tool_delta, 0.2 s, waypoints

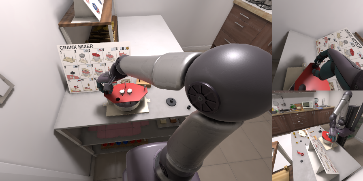R -157 500 394, -3 100 1, -92 -3 40, 23, tips 15 28 125, 24 66 126, 7 66 125, -10 40 65, -21 39 59. Base. Camera 633, 0 78 62, 100 0 0

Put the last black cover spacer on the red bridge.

R500500488500500500504t500498500i500502500m500503500r500500501l500500500
